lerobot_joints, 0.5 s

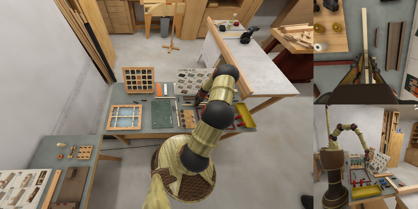R joints 38 43 35 76 0 26 -117, 512 -369 881, 1 0 -100, 98 -20 1, 16. Torso joints 410. Base. Camera 44 171 1885, 48 -11 -87, -22 -98 0
{"j1.pos": 37.6, "j2.pos": 42.6, "j3.pos": 35.1, "j4.pos": 75.9, "j5.pos": 0.4, "j6.pos": 25.8, "j7.pos": -116.5, "grip.pos": 12, "t1.pos": 410.3, "forward.pos": 0.0, "left.pos": 0.0, "turn_left.pos": 0.0}

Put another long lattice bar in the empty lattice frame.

{"j1.pos": 37.6, "j2.pos": 42.7, "j3.pos": 34.9, "j4.pos": 75.8, "j5.pos": 0.5, "j6.pos": 26.1, "j7.pos": -116.5, "grip.pos": 0, "t1.pos": 410.3, "forward.pos": 0.0, "left.pos": 0.0, "turn_left.pos": 0.0}
